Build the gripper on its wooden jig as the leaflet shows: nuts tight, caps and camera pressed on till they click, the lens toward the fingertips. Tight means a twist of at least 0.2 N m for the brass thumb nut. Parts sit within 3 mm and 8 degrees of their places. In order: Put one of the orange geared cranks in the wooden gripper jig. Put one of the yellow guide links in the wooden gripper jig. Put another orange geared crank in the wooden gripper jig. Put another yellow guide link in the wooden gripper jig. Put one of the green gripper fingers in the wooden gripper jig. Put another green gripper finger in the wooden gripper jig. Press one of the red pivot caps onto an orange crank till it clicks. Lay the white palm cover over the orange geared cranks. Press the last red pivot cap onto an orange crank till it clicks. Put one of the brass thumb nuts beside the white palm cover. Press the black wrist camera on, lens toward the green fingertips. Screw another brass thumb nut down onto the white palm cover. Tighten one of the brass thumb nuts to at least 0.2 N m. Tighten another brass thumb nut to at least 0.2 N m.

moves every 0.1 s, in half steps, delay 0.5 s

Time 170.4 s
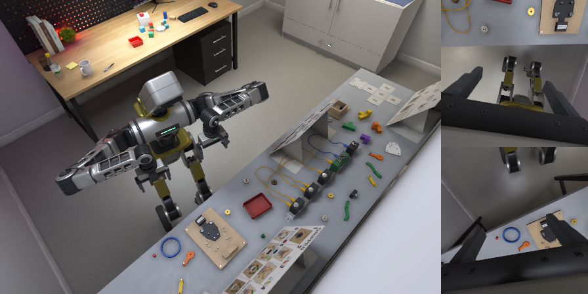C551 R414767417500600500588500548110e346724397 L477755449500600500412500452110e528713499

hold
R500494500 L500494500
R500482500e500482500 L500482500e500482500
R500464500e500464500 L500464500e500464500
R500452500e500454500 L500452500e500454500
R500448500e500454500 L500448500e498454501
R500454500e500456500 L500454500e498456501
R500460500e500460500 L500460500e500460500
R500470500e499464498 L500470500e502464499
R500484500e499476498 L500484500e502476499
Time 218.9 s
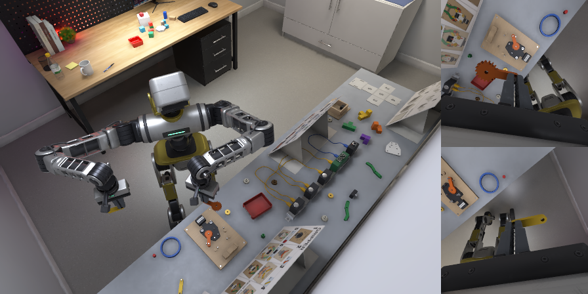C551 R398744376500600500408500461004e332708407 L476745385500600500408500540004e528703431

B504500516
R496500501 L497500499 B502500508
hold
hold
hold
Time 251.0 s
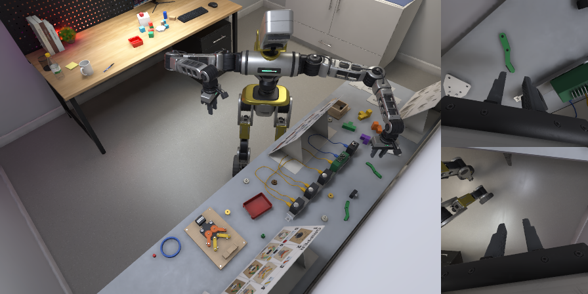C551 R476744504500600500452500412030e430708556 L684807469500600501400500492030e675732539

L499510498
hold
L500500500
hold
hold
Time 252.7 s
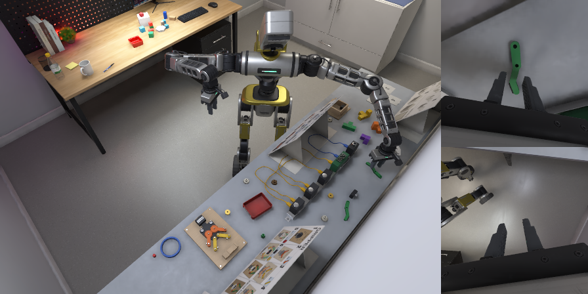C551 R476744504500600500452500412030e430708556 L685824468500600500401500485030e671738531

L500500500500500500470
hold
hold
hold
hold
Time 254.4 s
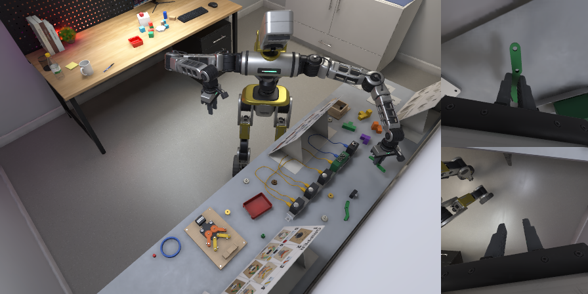C551 R476744504500600500452500412030e430708556 L683809468500600500401500485012e674734537

L403428521
L403428521e498484494
Re499494503 L401426522e494480485
Re499506498 L401426522
L401428522
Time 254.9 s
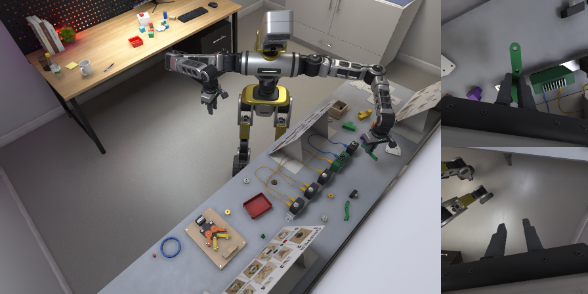C551 R476744504500600500452500412030e430708556 L663789473501600499401500485012e677731544

L403428521
L403426521e477466455
L401426522
L403428521
L415436519
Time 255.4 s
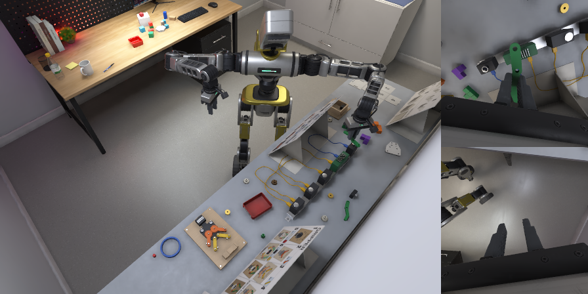C551 R476744504500600500452500412030e430708556 L634767480501600499401500485012e675727539

L430446518
L451462512
L471478507
L486490503
hold
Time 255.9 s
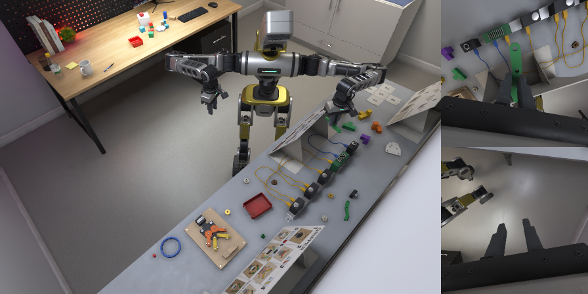C551 R476744504500600500452500412030e430709556 L610749485500600500401500485012e667717526

hold
hold
B500500497
B500500488
B500500475
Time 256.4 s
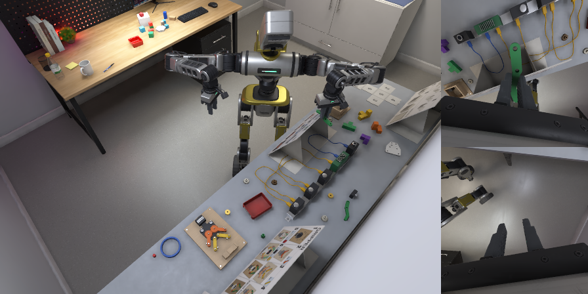C551 R476744504500600500452500412030e430709556 L605744487500600500401500485012e663713522

R498500501 L497500499 B500500462
B500500451
R498500501 L497500499 B500500442
B500500434
R499500503 L498500501 B500500428
B500500425
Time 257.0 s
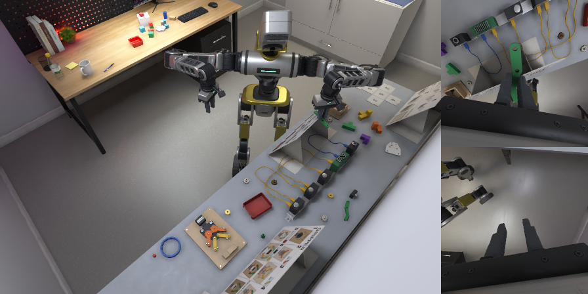C551 R469744511500600500444500417030e428709565 L596744483500600500400500494012e658713515

B500500424
L500500500498502501500 B500500424
B500500428
L500500500500500500500 B500500434
B500500442
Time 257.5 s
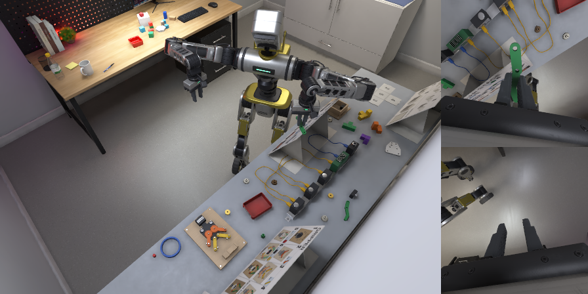C551 R452744536500600500425500434030e426709597 L567744475500600500402500520012e636713491

L502500499 B500500451
B500500462
R501500497 B500500475
L502500499 B500500488
L504500499 B506500497
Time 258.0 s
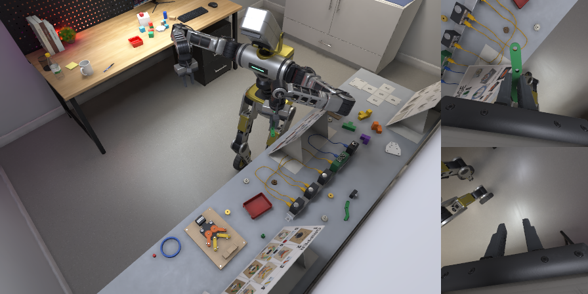C551 R442744562500600500411500455030e433709629 L539744475500600500410500544012e609713472

B520500500
B536500501
R493504494 B545500500
B544500500
B533500500
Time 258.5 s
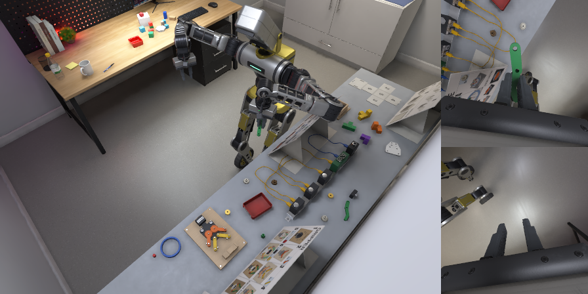C551 R440744568500600500408500461030e436709638 L531744475500600500413500549012e599714468

B516500500
B503500502
B498500507
B499500514
B501500521
